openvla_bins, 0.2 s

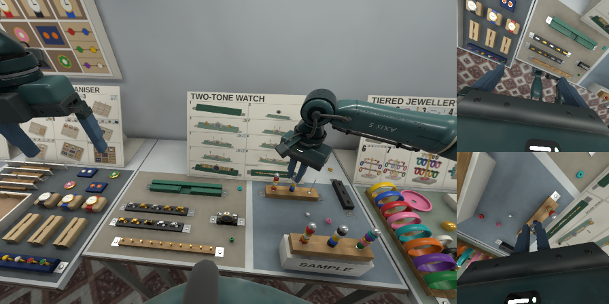R 186 67 499, 0 77 64, -73 -44 53, 14. L -300 -9 327, 0 76 65, 99 -7 9, 110. Base. Camera 493, 0 -77 -64

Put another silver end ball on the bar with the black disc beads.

139 120 138 127 116 119 0 128 128 128 128 128 128 255 128 128 128
